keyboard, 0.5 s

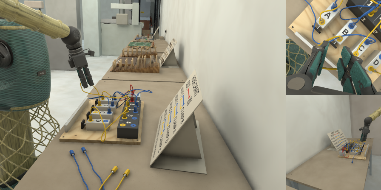R -265 323 1097, 25 96 11, 42 0 -91, 30. Base. Camera 501, 1 33 94, 100 -3 0

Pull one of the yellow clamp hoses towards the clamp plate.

> a14 f1 w77 e38 j6
